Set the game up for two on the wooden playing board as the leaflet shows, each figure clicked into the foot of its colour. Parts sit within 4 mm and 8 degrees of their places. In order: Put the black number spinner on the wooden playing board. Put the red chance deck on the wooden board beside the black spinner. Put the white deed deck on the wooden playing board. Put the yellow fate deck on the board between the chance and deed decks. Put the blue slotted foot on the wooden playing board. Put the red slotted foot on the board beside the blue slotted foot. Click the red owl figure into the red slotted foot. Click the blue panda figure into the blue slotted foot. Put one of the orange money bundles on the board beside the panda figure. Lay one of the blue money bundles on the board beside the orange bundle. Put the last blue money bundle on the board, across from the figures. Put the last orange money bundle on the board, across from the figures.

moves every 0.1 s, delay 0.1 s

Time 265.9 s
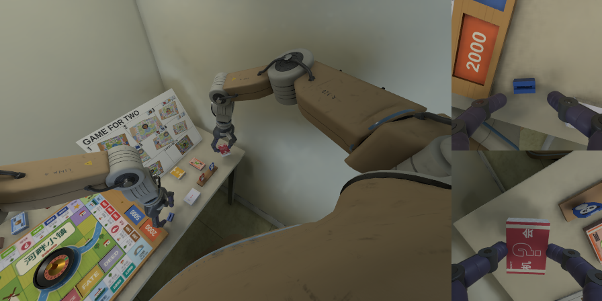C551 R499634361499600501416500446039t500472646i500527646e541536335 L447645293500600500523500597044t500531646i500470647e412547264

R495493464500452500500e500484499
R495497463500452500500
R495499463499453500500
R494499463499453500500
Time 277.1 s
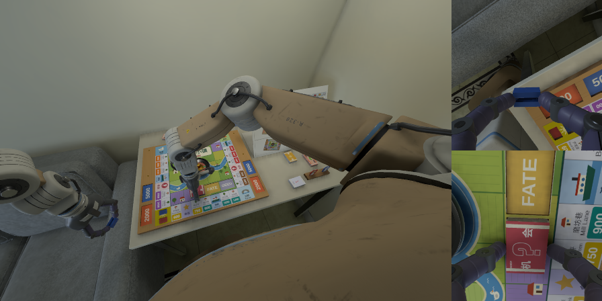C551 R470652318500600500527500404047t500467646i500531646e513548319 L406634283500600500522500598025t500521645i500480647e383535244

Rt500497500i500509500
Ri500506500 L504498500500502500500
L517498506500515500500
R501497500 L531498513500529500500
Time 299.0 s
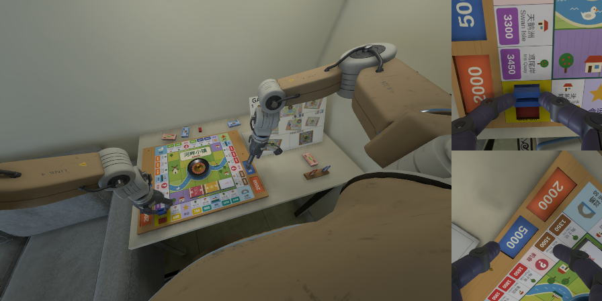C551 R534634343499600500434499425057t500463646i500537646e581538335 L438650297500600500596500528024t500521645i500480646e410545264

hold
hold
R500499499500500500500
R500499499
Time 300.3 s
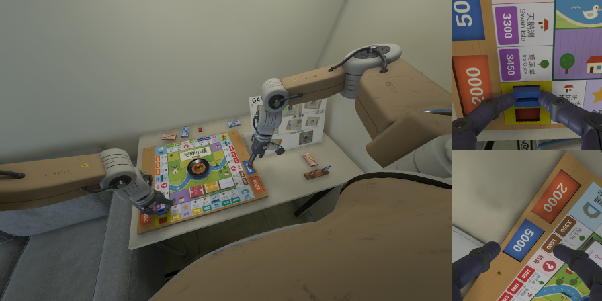C551 R535634343499600500433499426057t500463646i500537646e581538335 L438651297500600500596500528024t500521645i500480646e411546264

L500502499
hold
L499500498
hold
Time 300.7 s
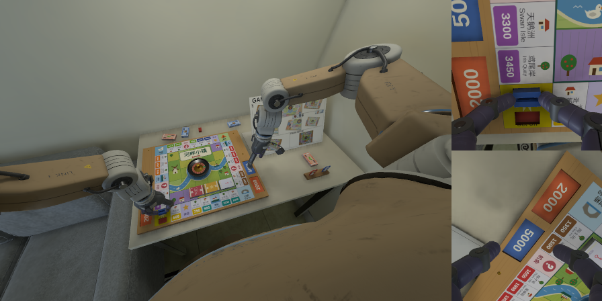C551 R535634343499600500433499426057t500463646i500537646e581538335 L438652297500600500596500528024t500521645i500480646e411546264

hold
L500499499
hold
Lt500495499i500508498
Lt500501500i500501500
Lt500502500i500498500
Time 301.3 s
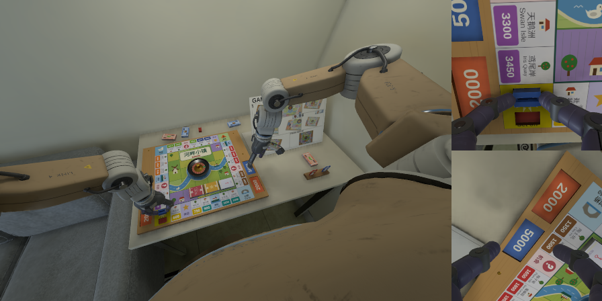C551 R535634343499600500433499426057t500463646i500537646e581538335 L438652297500600500596500528026t500522646i500480646e411547264

Lt500503500i500496500
Lt500507500i500491500
Lt500507500i500490500
Lt500504500i500490500
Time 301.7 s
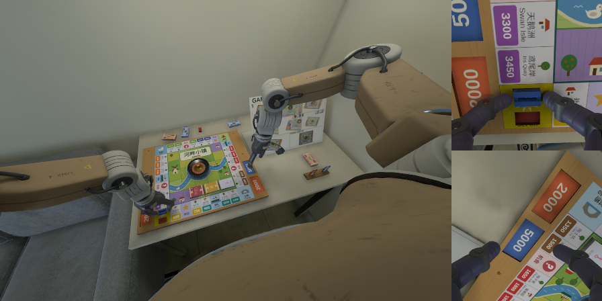C551 R535634343499600500433499426057t500463646i500537646e581538335 L438652297500600500596500528040t500529646i500473646e411547264

Li500493500
hold
hold
L500494498i500499500
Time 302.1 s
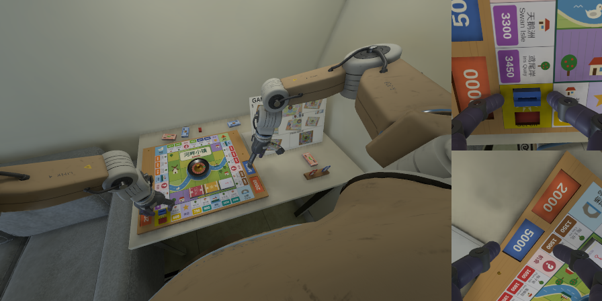C551 R535634343499600500433499426057t500463646i500537646e581538335 L438652297500600500596500528047t500530646i500467646e411547264

L500486498i500500501
L499478499i500502500
L500474499i500504500
L500472499500492500500
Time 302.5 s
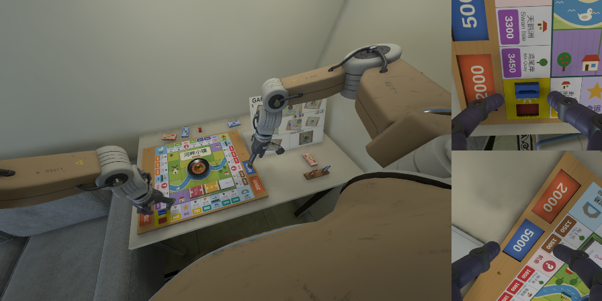C551 R535634343499600500433499426057t500463646i500537646e581538335 L438645297500600501596500528046t500530646i500468647e409541264

L500471499500477500500
L498473501500465500500
L495475506500461500500
L492480511499460500500
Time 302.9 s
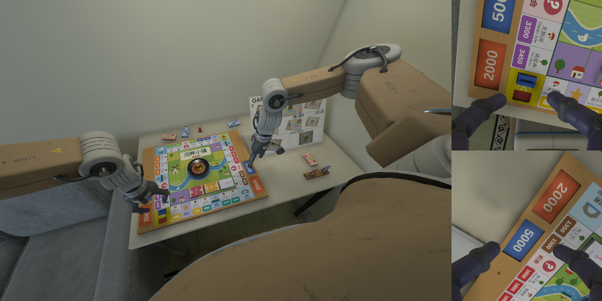C551 R535634343499600500433499426057t500463646i500537646e581538335 L437634298500600501576499565044t500530646i500470647e406537263

L489488517499461500500
L488494520500461500500
L487497521500461500500
L489498517500469500500
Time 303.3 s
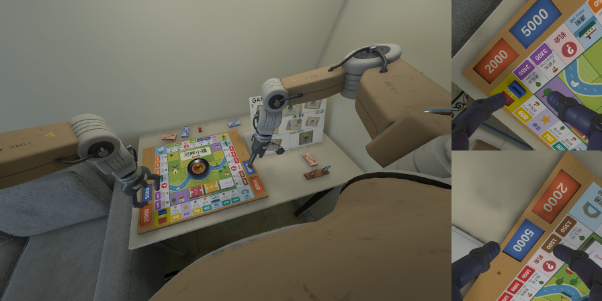C551 R535634343499600500433499426057t500463646i500537646e581538335 L432631307500600500529500596044t500530646i500470647e409538264

L494499507501485500500
R500498498
hold
L500499498500500501500
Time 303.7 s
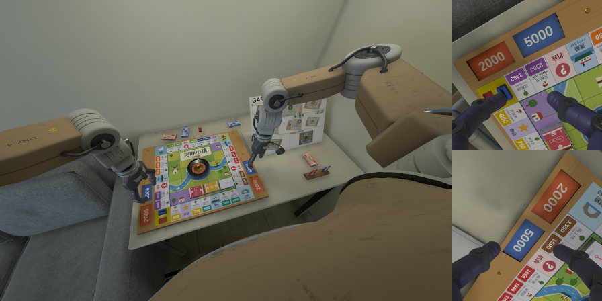C551 R535634343499600500433500426057t500463646i500537646e581538335 L431631309500600500516499599044t500530646i500470647e410539264

hold
L500499499500500500500
hold
hold
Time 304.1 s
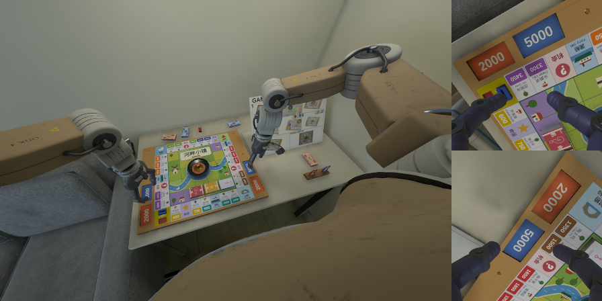C551 R535634343499600500433499426057t500463646i500537646e581538335 L431631309500600500516500599044t500530646i500470647e410539264

B500500503
B500498509
B500496520
L500498498 B500493531
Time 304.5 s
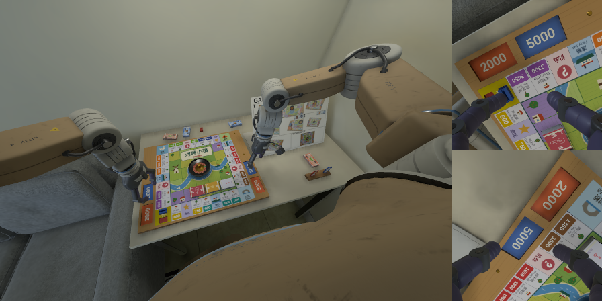C551 R535634343499600500433499426057t500463646i500537646e581538335 L431631309500600500516500599044t500530646i500470647e410539265

B500491541
B500489550
B501487560
B501485567
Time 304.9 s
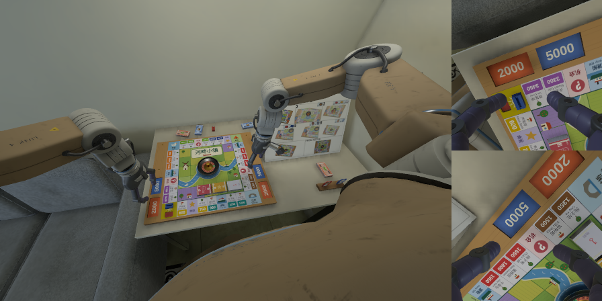C551 R535634343499600500433499426057t500463646i500537646e581538335 L431631309500600500516500599044t500530646i500470647e410539264

B501484572
L500499498 B501483579
B501483580
B501482583
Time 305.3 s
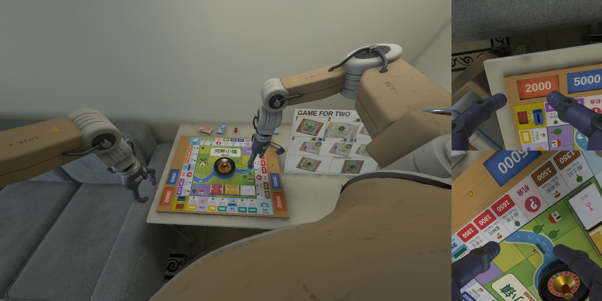C551 R535634343499600500433499426057t500463646i500537646e581538335 L431631309500600500516500599044t500530646i500470647e410539264

B501482583
B501482584
B501482580
B501483578
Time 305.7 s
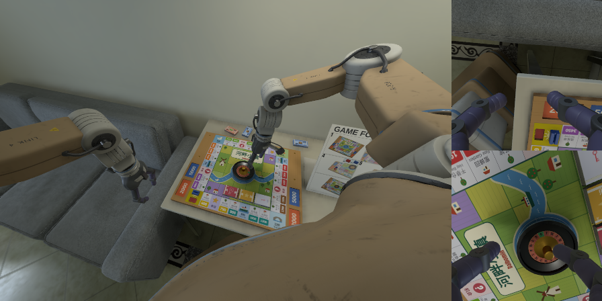C551 R535634343499600500433499426057t500463646i500537646e581538335 L431631309500600500516500599044t500530646i500470647e410539264

B501485571
B501486565
B501487556
B500489549
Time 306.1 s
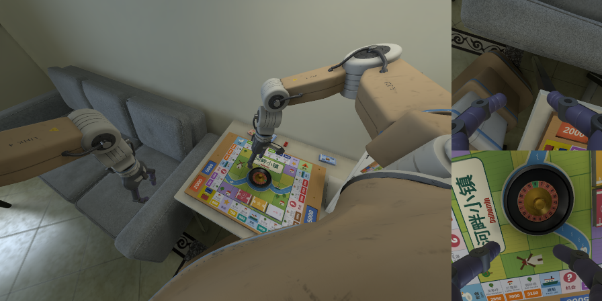C551 R535634343499600500433499426057t500463646i500537646e581538335 L431631309500600500516500599044t500530646i500470647e410539264

B500492538
B500494529
B500496518
hold
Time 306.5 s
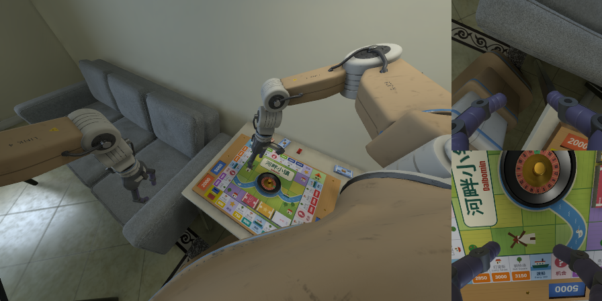C551 R535634343499600500433500426057t500463646i500537646e581538335 L431631309500600500516500599044t500530646i500470647e410539264

hold
R503498500 B500500500
R519498507 L498499496
R537498516 L498499494
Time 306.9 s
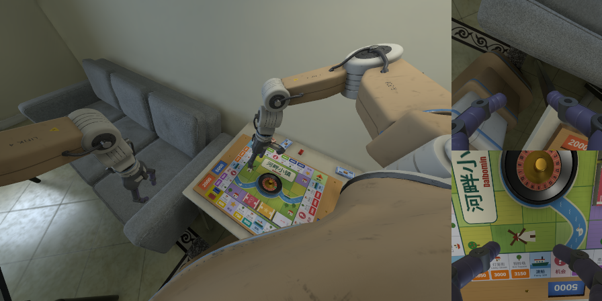C551 R538634345499600500433500425057t500463646i500537646e584538334 L431631309500600500516500599044t500530646i500470647e410539264

R547499520
R550499521
R549498520
R549498521
